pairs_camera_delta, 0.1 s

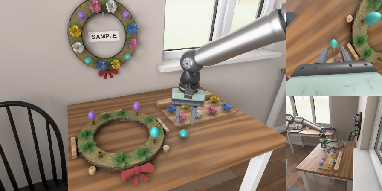R 158 93 665, -1 92 40, -99 -8 15, 42. Base. Camera 454, 0 -89 -45

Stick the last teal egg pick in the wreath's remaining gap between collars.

position x=+0 y=+10 z=+1 rotation rx=-0.8 ry=+0.0 rz=-0.1 | base forward=+0 left=+0 turn_left=+0.0
